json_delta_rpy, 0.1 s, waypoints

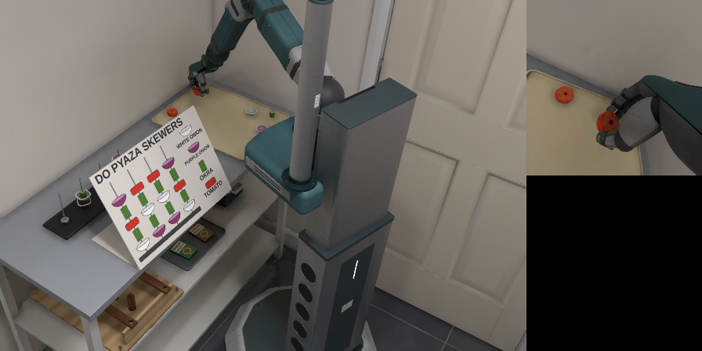R 705 -45 107, 0 -1 -100, 100 -9 0, 32, tips 15 21 124, 22 68 126, 4 69 125. Base. Camera -851 987 1345, 56 -50 -66, -63 -78 5

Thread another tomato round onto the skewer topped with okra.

{"arm": {"position": {"x": -32.4, "y": 103.2, "z": 20.0}, "rotation": {"roll": 0.0, "pitch": 0.1, "yaw": 4.7}, "grip": 0.19, "thumb": {"thumb_x": 0.6, "thumb_y": 8.6, "thumb_z": -1.3}, "index": {"index_x": -0.4, "index_y": -6.2, "index_z": -1.2}, "middle": {"middle_x": 0.1, "middle_y": -3.0, "middle_z": -0.9}}, "base": {"forward": 0.1, "left": 0.0, "turn_left": 0.0}}
